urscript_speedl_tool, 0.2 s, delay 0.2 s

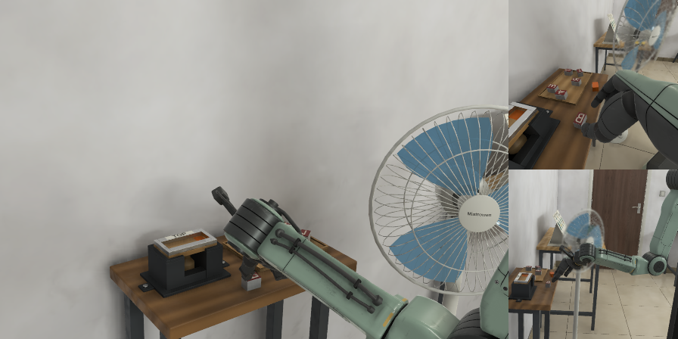R 32 507 934, -31 81 50, 82 -4 57, 24, tips 19 26 148, 20 86 150, 8 52 89, -14 49 79. Camera 563, 1 32 95, 100 -3 0

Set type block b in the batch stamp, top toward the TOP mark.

speedl(in_tool([0.006, -0.001, 0.014, 0.00, 0.00, 0.00]), a=5)
rq_move(202)
set_thumb([0.000, 0.000, 0.000])
set_index([0.000, 0.000, 0.000])
set_middle([0.000, 0.000, 0.000])
set_ring([0.000, 0.000, 0.000])
